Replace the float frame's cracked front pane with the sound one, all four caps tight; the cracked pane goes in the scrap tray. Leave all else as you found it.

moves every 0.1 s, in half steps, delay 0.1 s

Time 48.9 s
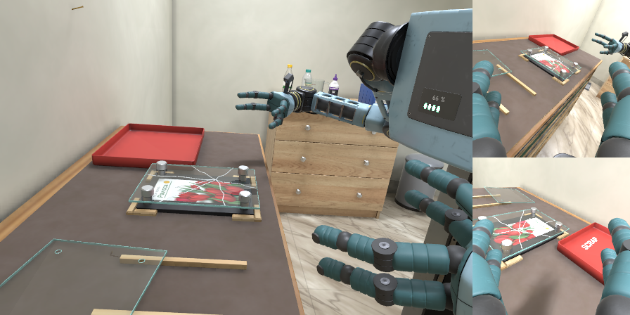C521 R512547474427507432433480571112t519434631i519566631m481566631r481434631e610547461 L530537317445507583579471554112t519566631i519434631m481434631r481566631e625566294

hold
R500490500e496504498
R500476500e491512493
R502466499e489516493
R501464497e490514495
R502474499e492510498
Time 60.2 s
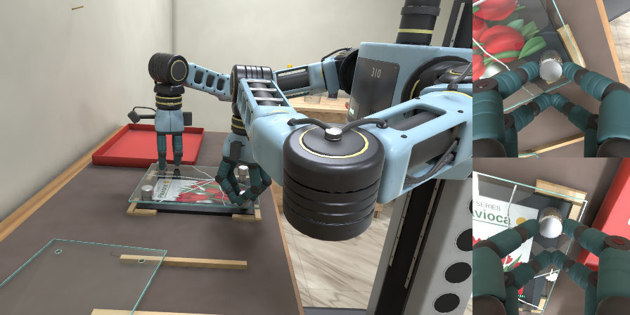C521 R458575438500600500465500594019t519482631i519517631m481506627r481494627e511537490 L502575397500600500592500461019t519517630i519482631m481494627r481506627e520531324

R485498518500358500500 L525498499500358500500
R482498513500356500500 L524498504500356500500e499496498
R480498510500356500500 L522500510500356500500e495492503
R479498503500356500500 L520500514500356500500
R480498498500356500500 L517498517500356500500
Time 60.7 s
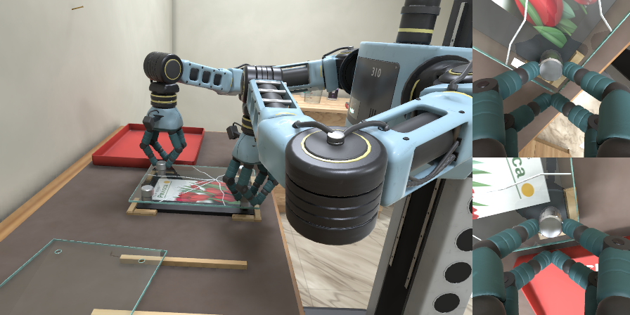C521 R454575441500600500401500511019t519482631i519517631m481506627r481494627e510532492 L507575397500600500576500565019t519517630i519482631m481494627r481506627e520532323

R480498493500356500500 L512498521500356500500e489496516
R484498489500358500500 L508500521501356502500e488494519
R486498485500358500500 L503500521501358502500e488494519
R490498483500356500500 L499500522500358500500
R493498481500356500500e492480475 L495498522502356499500
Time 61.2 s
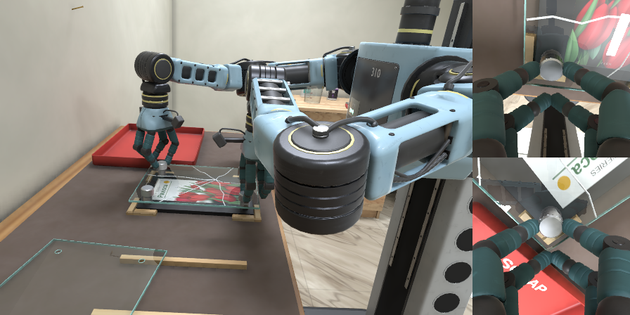C521 R450575438500600500446500416019t519482631i519517631m481506627r481494627e508528488 L508575402499600500477500597019t519518630i519482630m481494627r481506627e518532327

R499498479500356500500 L490498518502356499500e490490518
R504498479500356500500 L486500515500356500500e491488512
R509498480500356500500 L483500510500356500500
R514498480500356500500 L481498507500356500500
R517498485500356500500 L480498502500356500500
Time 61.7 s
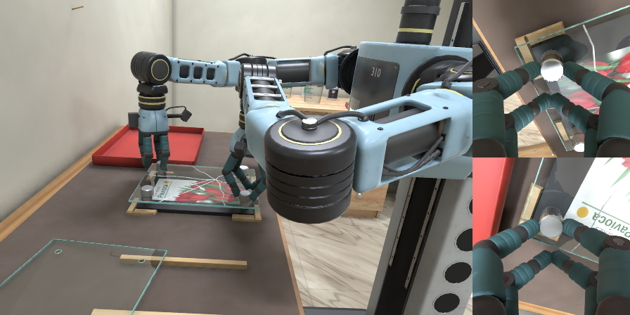C521 R450575434500600500551500414019t519482630i519518631m481506627r481494627e507525484 L505575405500600500403500523019t518518631i519483630m481494627r481506627e516531331

R521498488500356500500 L480500498500356500500
R524498493500356500500 L481500492501356502500
R524498497500356500500 L483500487500356500500e503490489
R524498502499356498500 L488498484500356500500e502482485
R523498507499364498500t500509497i500484494m500494497r500505497 L491498482500364500500t500490497i500514495m500506498r500494498e506492483
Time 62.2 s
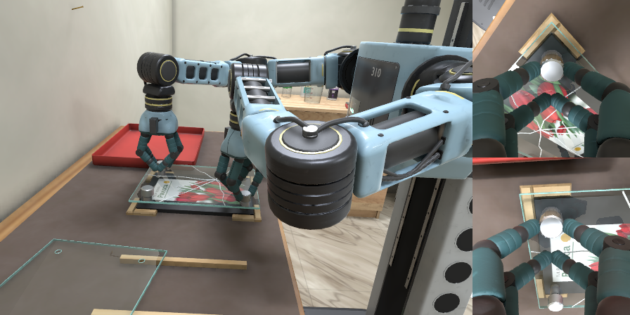C521 R454575431500600500600500507019t519483630i519518631m481506627r481494627e508525485 L501575404500600500436500423019t518518631i519483630m481494627r481506627e516533331

R516498507500406500500t500503499i500495498m500498499r500502499 L495500487500406500500t500497499i500505498m500502499r500498499e505502490
R509498504500452500500t500499500i500501500m500501500r500499500 L499500494500452500500t500501500i500499500m500499500r500501500
Rt500497500i500503500m500503500r500497500 Lt500504500i500497500m500497500r500503500
Rt500495500i500505500m500505500r500495500 Lt500505500i500496500m500495500r500505500
Rt500493500i500506500m500512502r500488502 Lt500507500i500493500m500488502r500512502
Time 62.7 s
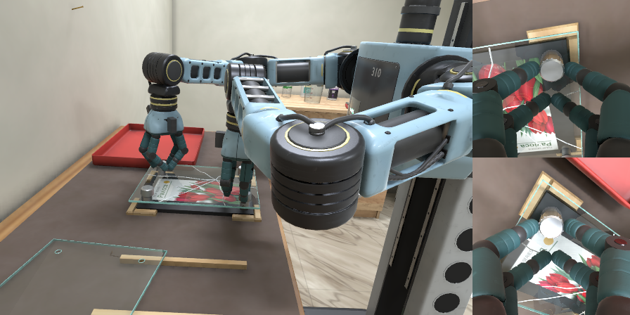C521 R456575432500600500582500557024t519480631i519520631m481508627r481492627e508525488 L499575402500600500484500401024t518521631i519480631m481492627r481508627e517531328

Rt500495500i500504500m500513503r500487503 L502498499t500504500i500496500m500487503r500513503
Rt500498500m500512503r500488503 Lt500501500m500488503r500512503
Rm500508502r500492502 Lm500492502r500508502
hold
Rr500497501
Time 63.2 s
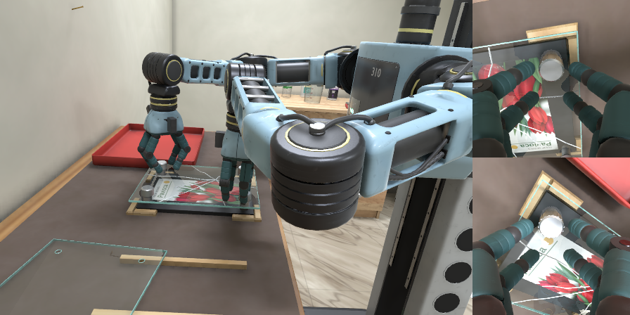C521 R456575432500600500582500557034t519475631i519525631m481522630r481478630e508525488 L499575402500600500484500401033t518525631i519476631m481478631r481522631e517531328

Lm500498500r500502500
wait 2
R495500499500548500500 L505500509500548500500
R486500497500598500500e499500482 L509500515500598500500
R482500497501632502500e495496475 L513500518500632500500
R480498498501640502500 L515498517500640500500
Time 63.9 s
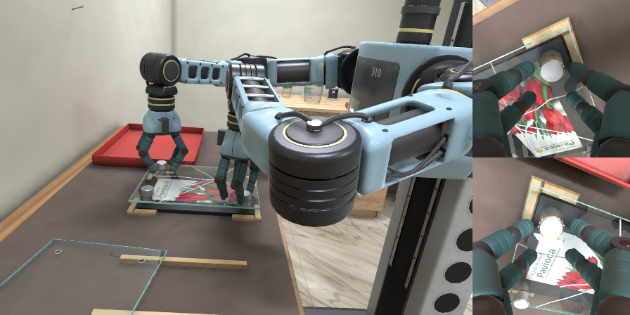C521 R455575432501600500597499524034t519475631i519525631m481524631r481476631e508525487 L500575403500600500450500413033t518525631i519476631m481475631r481525631e517531329

R480498502501642502500 L520498514500640500500
R482498509499642503500 L522498510500642500500
R485500514500642500500 L524500504500642500500
R487498517500640500500e502504496 L523500500501642502500
R491498520500640500500e501500502 L523500496501640502500
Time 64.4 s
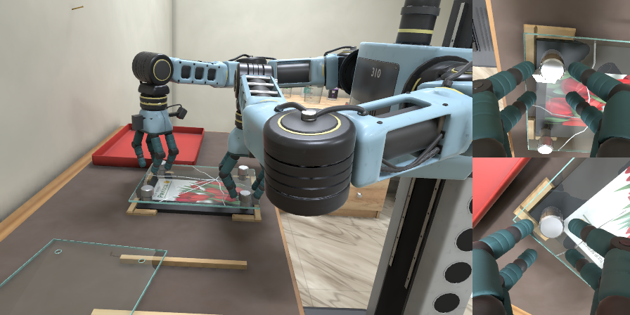C521 R450575433500600500566500425034t519475631i519525631m481524631r481476631e507526484 L504575405500600500400500504033t518525631i519476631m481475631r481525631e515529331

R495498522501642502500e500500507 L523500491500640500500
R500498523501642502500 L520498486498642501500
R504498523500642500500 L516498484498642501500
R511500522500642500500 L511498479500642500500
R514500520500642500500 L508500479499642498500
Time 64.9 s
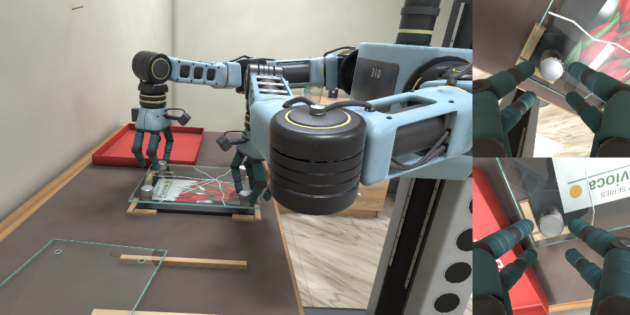C521 R449575438500600500464500407034t519475631i519525631m481524631r481476631e508527486 L508575403499600500458500591033t518525631i519476631m481475631r481525631e516527328

R519500516500640500500 L503500477499642498500
R522498513501640502500e508516521 L498500478500642500500
R523500507500642500500e507510519 L492498479500640500500
R525498503500642500500e507512515 L489498481500642500500
R525500499500642500500 L485498486498642501500
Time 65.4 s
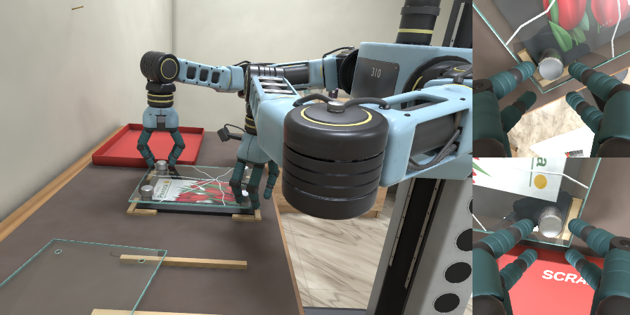C521 R453575441500600500401500489034t519475631i519525631m481524631r481476631e509530491 L508575398500600500561500579033t518525631i519476631m481475631r481525631e519525323

R525500495500642500500 L482500490500642500500
R520500490500642500500 L481500495500642500500
R517498485500642500500 L478500499500642500500
R514498480500642500500e500514484 L479498503500642500500
R513498478500642500500t500504500i500495500m500496500r500505500 L481498507500640500500t500496500i500504500m500504500r500496500
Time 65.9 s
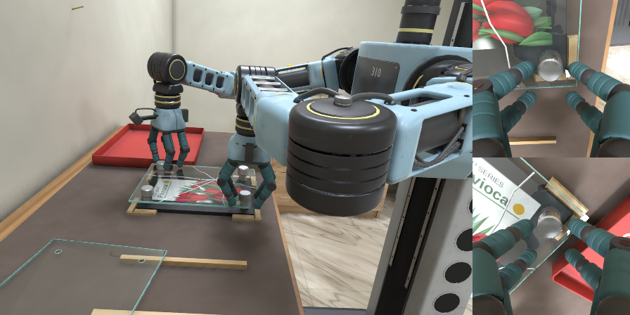C521 R457575439500600500445500583034t519475631i519525631m481524631r481476631e511535492 L503575396500600500598500482033t518525631i519476631m481475631r481525631e520524322

R505500478500642500500 L484498512500642500500
R502500480500634500500i500495500r500505500 L486498515499634503500t500496500i500504500m500504500r500496500e489486516
R501498486501592502500t500504501i500495500m500496501r500505500 L491500512499594503500t500496500i500504500m500504500r500496500e491488512
R501498495501538502500t500504501i500496500m500496501 L499498505500538500500t500496500i500504500m500504500r500496500e495492508
R503498505500466500500t500504500m500497500 L507498496500466500500t500501500i500501500m500501500r500499500
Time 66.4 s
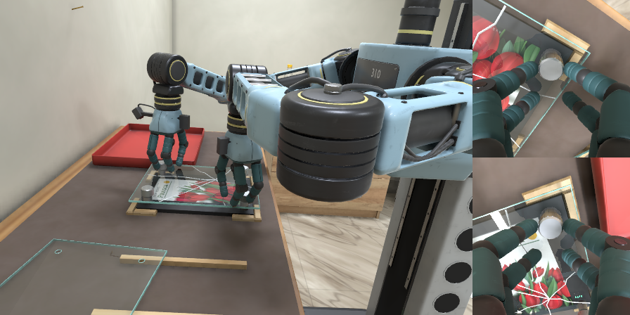C521 R458575434500600500534500594023t519480631i519519631m481519631r481482631e511538487 L500575399500600500544500410023t518519631i519480631m481480631r481520631e518522324

R505498516500408500500t500503498i500492497m500494498r500506498 L512498488500408500500t500496499i500507498m500506498r500494498
R503500521500372500500t500508496i500485494m500488495r500513495e498480524 L518500487500372500500t500491497i500515494m500513495r500487495
R500498523500360500500t500511495i500480491m500483492r500517492 L521500488500360500500t500488495i500520492m500517493r500483493
R493498520500358500500i500481492m500487494 L523500491500358500500t500489496
R488498519500358500500t500513496i500480492m500491496r500509496 L526498496500358500500t500488496i500520493m500509497r500491497
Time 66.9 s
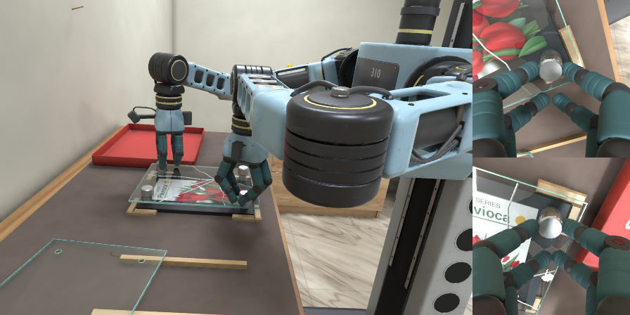C521 R458575438500600500460500591019t519482630i519517630m481507627r481494627e511536491 L502575397500600500594500466019t518517630i519482630m481493626r481507626e519522322

R486498515500358500500 L524498502500358500500i500520492
R482496513500358500500 L525498506500358500500
R482498509500358500500 L522498510500358500500
R479498503500358500500e491472489 L520500514500358500500
R480498498500360500500 L516500519500358500500
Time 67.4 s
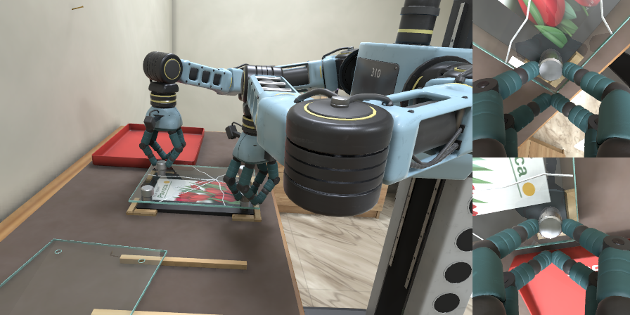C521 R454575441500600500400500506019t519482630i519517631m481507627r481495627e510532492 L507575398500600500573500568019t518517630i519482631m481494627r481506627e519524322

R481496492500360500500 L512500521500358500500
R484498489500358500500 L506498522500358500500
R486498485500358500500 L502498522501358502500
R490498483500358500500 L498498520501358502500
R493498481500358500500 L493500520501358502500
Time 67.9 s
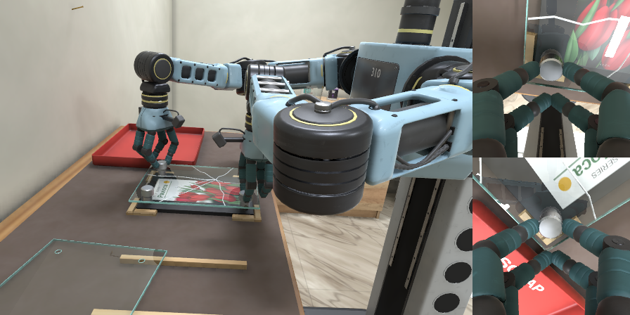C521 R450575438501600500448501414019t519482630i519517631m481507627r481495627e508528488 L508575402500600500473500596019t518517630i519482631m481494627r481506627e517526326

R499498479500358500500e498488480 L490500518500358500500
R504498479498358501500e496486486 L486500515500358500500
R509498480498358501500 L483498510500358500500
R513498483500358500500 L481498507500358500500
R517498485500358500500 L479500501503358501500
